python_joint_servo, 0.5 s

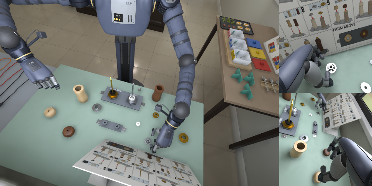R joints 91 80 -95 113 101 -51 -21, 471 -303 192, 0 0 -100, 65 76 0, 29, tips 16 16 107, 16 78 107, 6 43 74, -10 40 66, -21 39 59. L joints 45 27 -41 65 61 -52 12, 676 161 31, -8 -40 -91, -98 18 1, 24, tips 17 -20 106, 17 -73 107, 6 -44 74, -10 -40 66, -22 -39 59. Torso joints 770. Base. Camera 847 41 711, -55 8 -83, 1 100 9
right.servo_j([1.589, 1.396, -1.665, 1.980, 1.767, -0.887, -0.369])
right.gripper.move(0.029)
right.move_thumb(0.016, 0.016, 0.107)
right.move_index(0.016, 0.078, 0.107)
right.move_middle(0.006, 0.043, 0.074)
right.move_ring(-0.010, 0.040, 0.066)
right.move_little(-0.021, 0.039, 0.059)
left.servo_j([0.784, 0.466, -0.708, 1.134, 1.066, -0.902, 0.209])
left.gripper.move(0.024)
left.move_thumb(0.017, -0.020, 0.106)
left.move_index(0.017, -0.073, 0.107)
left.move_middle(0.006, -0.044, 0.074)
left.move_ring(-0.010, -0.040, 0.066)
left.move_little(-0.022, -0.039, 0.059)
torso.move(0.770)
base.move(0.000, 0.000, 0.000)

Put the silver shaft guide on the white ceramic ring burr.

right.move_thumb(0.015, 0.016, 0.107)
left.servo_j([0.768, 0.441, -0.716, 1.102, 1.054, -0.865, 0.195])
left.gripper.move(0.017)
left.move_thumb(0.017, -0.025, 0.106)
left.move_index(0.017, -0.069, 0.107)
left.move_little(-0.021, -0.039, 0.059)
